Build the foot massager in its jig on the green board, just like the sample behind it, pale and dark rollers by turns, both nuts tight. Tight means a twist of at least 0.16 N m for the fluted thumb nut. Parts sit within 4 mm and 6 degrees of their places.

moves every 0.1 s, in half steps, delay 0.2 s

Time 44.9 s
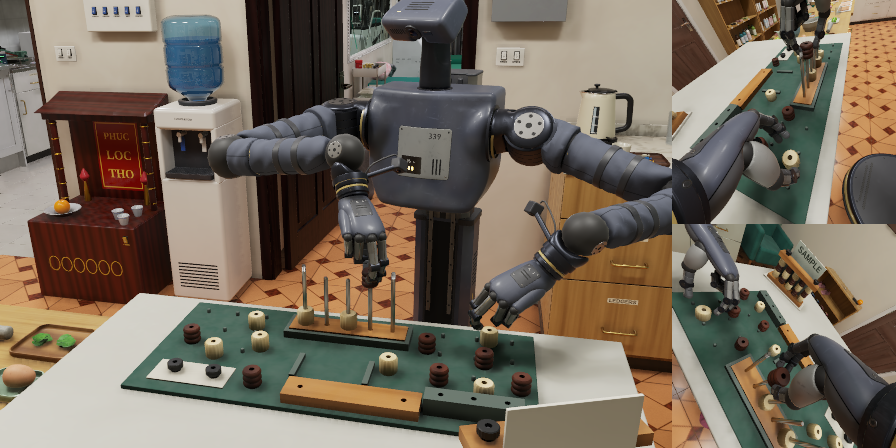C521 R518623513500600500526500404025t515526624i524566625m506566625r490543556l478542551e447586584 L572643505483591537590500543048t515485624i524422625m507422625r490460566l479461559e670601538

R500518500e498506502 L500520500
R500534500e497514505 L500530502
R500548500e499520504 L500532502t500499500i500501500
R500560502 L500526502t500495500i500505500m500505500
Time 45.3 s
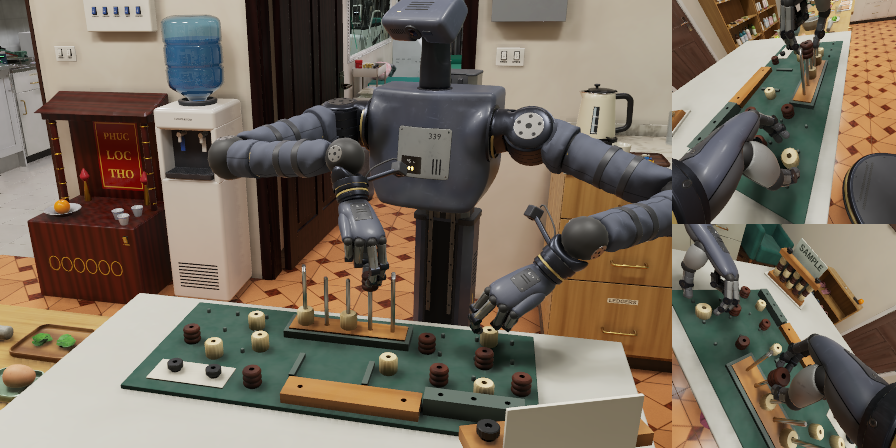C521 R518627513500600500526500404025t514526624i524565625m506566625r490543556l478542551e447588585 L572646505483591536590500543048t515485624i524422625m507422625r490460566l479461559e670602538

R500568500 L500516500
R500564500 L500510500t500495500i500505500
R502550500 Lt500496500i500505500m500505500
R502534502 Lt500496500i500505500
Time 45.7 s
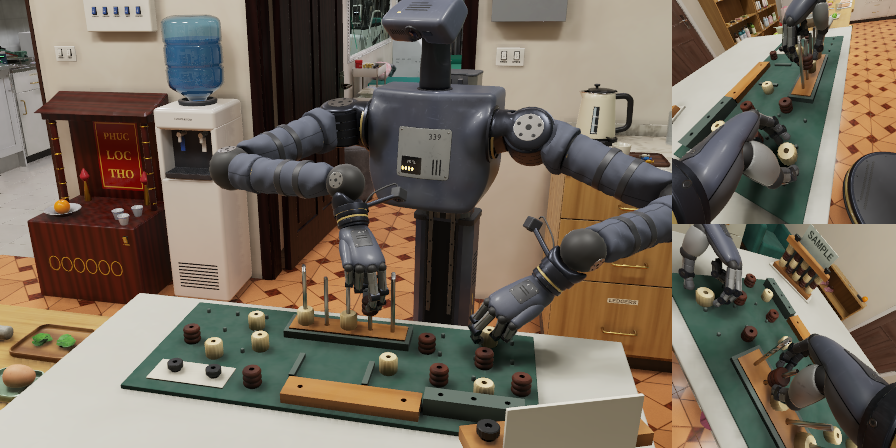C521 R518641513500600500526500404025t514526624i524565625m506566625r490543556l478542551e447595586 L572651505483591537590500543039t515480625i524427625m507426625r490460566l479461559e670603538

R500520502 Lt500496500i500505500m500504500
R498510500t500507499i499497500m500496499 Lt500495500i500505500m500505500
Rt500499500i500501500m500501500 Lt500495500i500505500
R500502500t500498500i500502500m500502500 Lt499500500i500503500m500505500
